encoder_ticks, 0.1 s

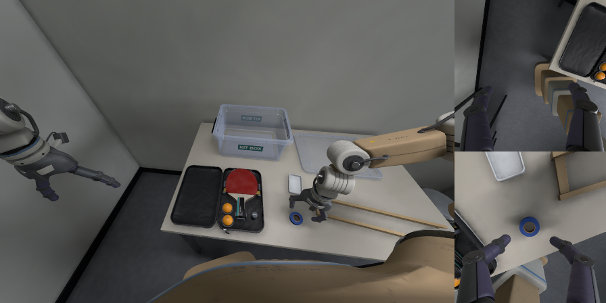R joints 83 63 -122 126 -59 -25 -71, 227 -361 862, 0 0 -100, -77 -64 0, 67, tips 0 -42 146, 0 42 147. L joints 128 37 -127 109 -68 24 -113, 380 300 1082, 0 0 -100, 0 -100 0, 126, tips 0 75 146, 0 -74 147. Torso joints 588. Base. Head -15 48. Camera 93 -21 1455, 65 -17 -74, -26 -97 0
2995,2760,657,3487,1373,1766,1235,67,0,-42,146,0,42,147,3507,2465,599,3289,1270,2316,763,126,0,75,146,0,-74,147,588,0,0,2048,1878,2593

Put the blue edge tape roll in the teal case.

2923,2732,652,3414,1448,1741,1176,68,0,-42,146,0,42,147,3507,2465,599,3288,1270,2316,763,126,0,75,146,0,-74,147,588,0,0,2048,1879,2593
